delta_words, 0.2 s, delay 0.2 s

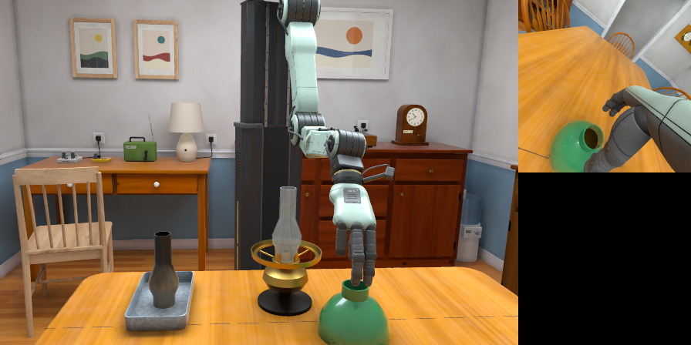R 208 340 816, 0 100 0, -8 0 -100, 102, tips 19 -5 149, 31 116 150, 8 116 150, -14 49 79. Camera 1246, 0 18 98, 100 -2 0

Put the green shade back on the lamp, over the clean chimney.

R left 1 down 5 tipaway 0t500500500i500500500m500500500r500500500
